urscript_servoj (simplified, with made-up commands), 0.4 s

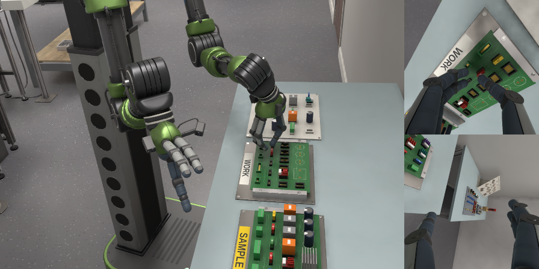R joints 44 6 129 1 -109 -1, 460 -582 258, 67 -62 -41, 30 -28 91, 126, tips 0 -75 146, 12 74 147, -12 74 147. L joints -46 23 83 -34 -105 -91, 479 -129 67, -4 -14 -99, 62 78 -13, 16, tips 0 20 146, 12 -14 146, -12 -14 146. Torso joints 693. Base. Camera 774 -1139 787, -37 75 -54, 91 40 -8
right: servoj([0.7676, 0.1046, 2.2483, 0.0096, -1.8991, -0.0105])
right: rq_move(0)
right: set_thumb([0.000, -0.075, 0.146])
right: set_index([0.012, 0.074, 0.147])
right: set_middle([-0.012, 0.074, 0.147])
left: servoj([-0.7985, 0.4006, 1.4535, -0.5885, -1.8343, -1.5827])
left: rq_move(223)
left: set_thumb([0.000, 0.020, 0.146])
left: set_index([0.012, -0.014, 0.146])
left: set_middle([-0.012, -0.014, 0.146])
set_torso([0.693])
set_base([0.000, 0.000, 0.0000])

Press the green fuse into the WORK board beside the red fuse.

right: servoj([0.7673, 0.1036, 2.2485, 0.0100, -1.8983, -0.0098])
left: servoj([-0.7709, 0.3683, 1.5175, -0.5907, -1.8464, -1.6238])
left: rq_move(230)
left: set_thumb([0.000, 0.016, 0.145])
left: set_middle([-0.012, -0.014, 0.147])
set_base([0.000, 0.000, -0.0002])
